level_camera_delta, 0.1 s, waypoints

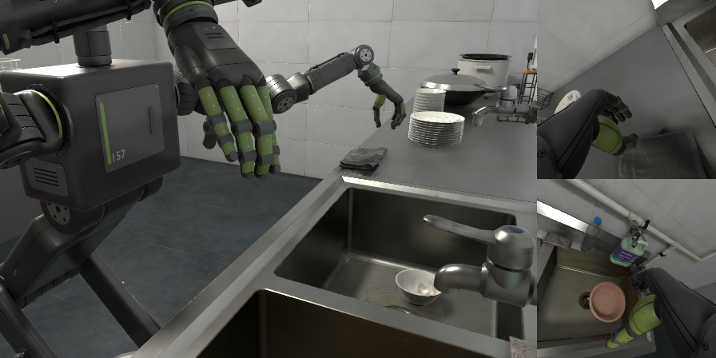R -37 140 460, 0 100 0, 61 0 -79, 96, tips 15 -12 123, 21 106 124, 4 106 125, -13 107 122, -28 104 102. L 368 318 1319, -6 100 1, -98 -6 17, 30, tips 15 -24 124, 21 -69 125, 4 -70 125, -12 -70 122, -27 -72 109. Camera 1248, 0 35 94, 100 1 0

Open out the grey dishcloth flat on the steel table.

R499500500500500500500 L500499496500509501499t500500500i500500500m500502500r500501500l500500500
